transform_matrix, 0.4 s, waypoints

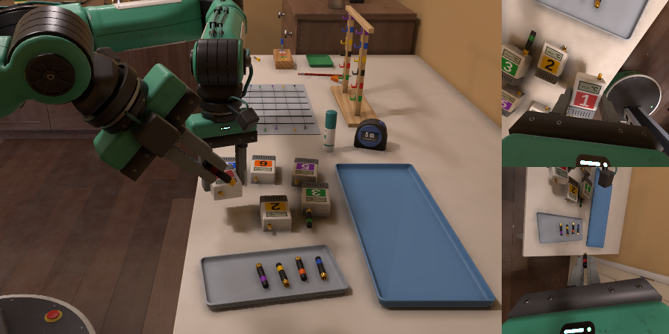R 659 300 236, 13 70 -71, 13 69 71, 8. L 453 446 78, 2 0 -100, -27 -96 -1, 51. Camera 1109 35 506, -72 52 -46, 58 81 0
right matrix: -0.982 0.133 0.133 0.659 0.188 0.693 0.696 0.300 0.000 0.709 -0.706 0.236; gripper: 0.008
left matrix: 0.962 -0.273 0.023 0.453 -0.273 -0.962 -0.001 0.446 0.022 -0.005 -1.000 0.078; gripper: 0.051

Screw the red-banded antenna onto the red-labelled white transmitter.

right matrix: -0.982 0.133 0.133 0.658 0.188 0.693 0.696 0.300 0.001 0.709 -0.705 0.235; gripper: 0.000
left matrix: 0.879 0.463 0.117 0.484 0.458 -0.886 0.073 0.448 0.137 -0.010 -0.990 0.102; gripper: 0.041
